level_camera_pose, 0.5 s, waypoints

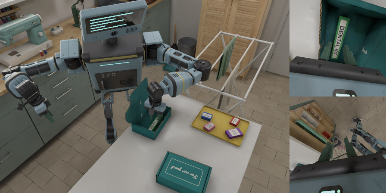R -526 848 827, 24 97 4, -48 8 88, 38. L 28 940 890, 0 100 0, -87 0 50, 34. Base. Camera 998, -2 66 76, 100 4 0
R369712457524597504452508588038 L507735473500600500413500550034 B500500500

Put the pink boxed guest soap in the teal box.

L531719468504600503419501558058
